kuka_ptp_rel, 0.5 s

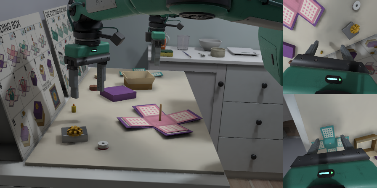R joints 89 65 -94 117 -93 86 -142, 505 -329 914, 1 0 -100, -24 97 0, 73. L joints 102 42 -108 93 99 -80 15, 633 239 944, 0 0 -100, 55 83 0, 77. Torso joints 596. Camera 398 1105 1213, 10 -95 -30, -99 -12 4

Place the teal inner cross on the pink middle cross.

R: PTP_REL {A1 -0.32, A2 0.65, A3 -0.11, A4 -0.12, A5 -0.28, A6 -0.34, A7 -0.75}
L: PTP_REL {A1 -1.04, A2 -2.77, A3 0.70, A4 -6.48, A5 1.04, A6 -0.88, A7 -0.30}
